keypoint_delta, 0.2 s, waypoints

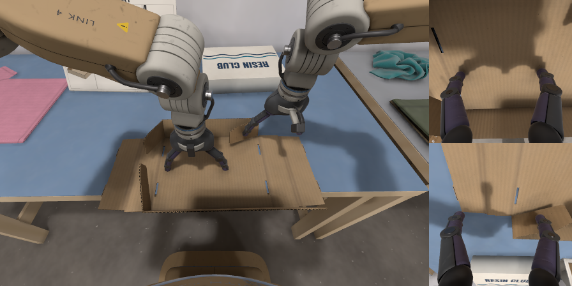R 160 385 339, 0 99 13, -100 1 -3, 126, tips 0 -75 146, 0 74 146. L -48 420 248, 0 100 1, 100 0 2, 126, tips 0 75 146, 0 -75 146. Base. Head 0 52. Camera 1235, 0 79 61, 100 0 0

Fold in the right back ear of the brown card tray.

R498501502499500500499500500t500500500i500501500 L500508500492500500507500500t500496502i500508503 B500500500
